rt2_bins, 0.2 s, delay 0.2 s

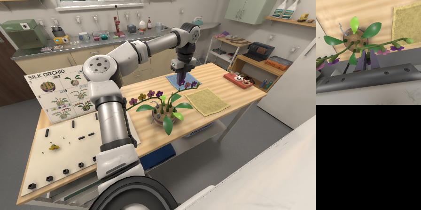R 654 -373 250, -1 3 -100, 1 -100 -3, 12. Base. Camera 242 -36 605, 62 -31 -72, -45 -89 0

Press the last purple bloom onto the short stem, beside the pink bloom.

0 129 128 124 128 128 128 255 128 128 128
